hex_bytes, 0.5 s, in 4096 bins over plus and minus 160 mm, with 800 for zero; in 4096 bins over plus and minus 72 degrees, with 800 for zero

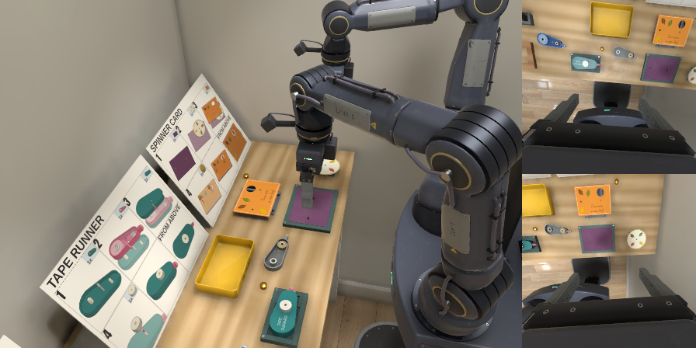R 152 627 1038, 0 100 0, 23 0 97, 110. L 74 631 733, 0 100 0, 25 0 97, 110. Base. Camera 955, -3 63 77, 100 5 0

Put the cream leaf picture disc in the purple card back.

84A9B0AF38037FB49F000800800800800800800000800800800
